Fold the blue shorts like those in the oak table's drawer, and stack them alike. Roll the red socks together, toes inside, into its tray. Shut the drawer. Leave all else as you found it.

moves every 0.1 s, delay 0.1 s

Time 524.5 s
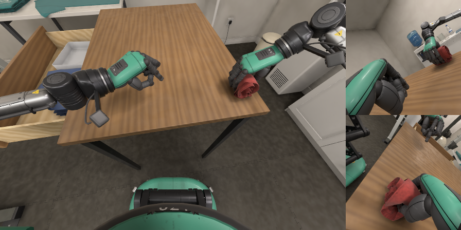C560 R560582328497600500400497492008t516539622i521563625m504563625r487561623l473561609e616553259 L488565322557571542443571458000t521456581i517452625m506456574r490460566l478461560e376537249 E500546

R500498500
Rt504534481r501496499l500499500
Rm500488495
R500497500l500499500
R500492500500501501500r501491497
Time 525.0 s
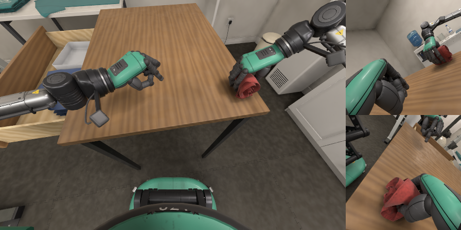C560 R560581328497600500400497493008t517539622i524562625m504563625r488561623l473560610e616553259 L488565322557571542443571458000t521456581i517452625m506456574r490460566l478461560e376537249 E500546

R499486499
R499482499500501502500
R498481499500501503500l500499500
R498481499500502504500
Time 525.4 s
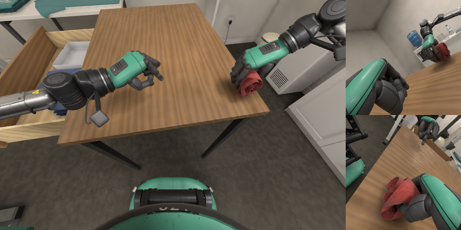C560 R559576328495600500400495494008t517539622i524562625m503562625r488558622l473559610e617552260 L488565322557571542443571458000t521456581i517452625m506456574r490460566l478461560e376537249 E500546

R497481499500502504500
R496482499500503505500
R495484499500504506500
R494486499500505507500
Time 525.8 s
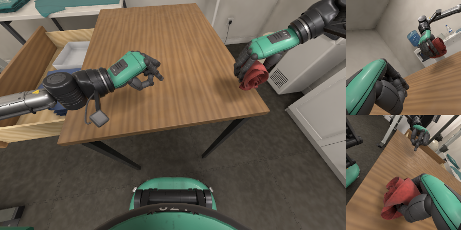C560 R557568328489599500401489497008t517539622i524562625m503562625r488558622l473559610e617550259 L488565322557571542443571458000t521456581i517452625m506456574r490460566l478461560e376537249 E500546

R492487499500505507500
R491488499500505507500
R491489500500504506500
R493492500500503505500
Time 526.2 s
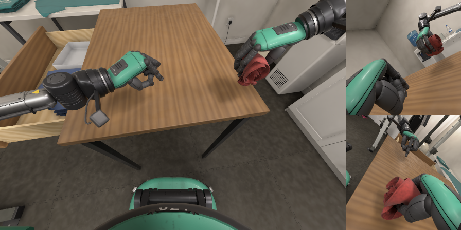C560 R554563327479598502402479505008t517539622i524562625m503562625r488558622l473559610e618550258 L488565322557571542443571458000t521456581i517452625m506456574r490460566l478461560e376537249 E500546

R495496499500502504500
hold
hold
R500499500
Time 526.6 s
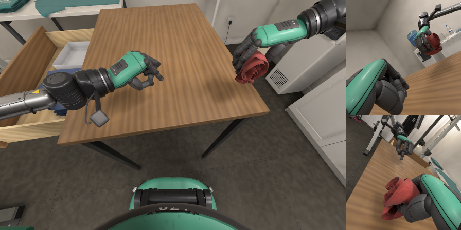C560 R552562327476597502403475506008t517539622i524562625m503562625r488558622l473559610e618551257 L488565322557571542443571458000t521456581i517452625m506456574r490460566l478461560e376537249 E500546

hold
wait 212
Re502495499
Re505487497
Re507482496
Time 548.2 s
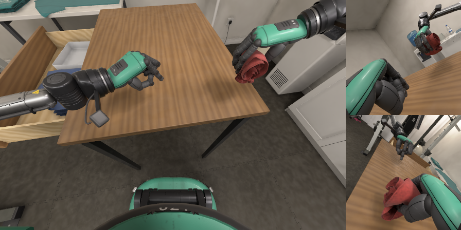C560 R552562327476597502403476506008t517539622i524562625m503562625r488558622l473559610e619549256 L488565322557571542443571458000t521456581i517452625m506456574r490460566l478461560e376537249 E500546

Re507481496
Re506482496
R501499500500501500500e506482495
R501499501501502502500e505487495 L498499500499500499500
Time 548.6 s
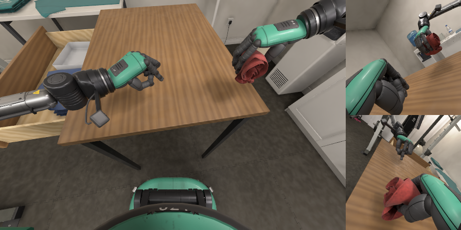C560 R552562327476597502403476506008t517539622i524562625m503562625r488558622l473559610e622541255 L488565322557571542443571458000t521456581i517452625m506456574r490460566l478461560e376537249 E500546

R500499501501503503500 L496499500498500497500
R500498502502504505500 L492498501495500494500
R500497503502505506500 L489498502493500492500
R500496504503507508500t504534481 L486497502491499490500
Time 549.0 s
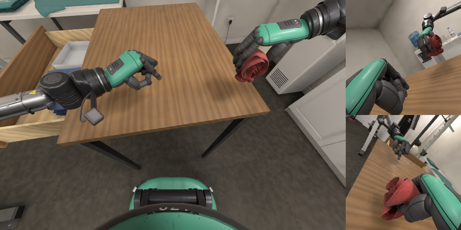C560 R552561328469595506406469511008t517539622i524562625m503562625r488558622l473559610e623539252 L485564322563568537449572453000t521456581i517452625m506456574r490460566l478461560e375539246 E500546

R499496504504508510500 L485497502491499489500
R499496505504509511500 L483498502490499489500
R499496506504510512500m501488495 L482498503490499489500
R499496508505511512500 L482497503489499488500
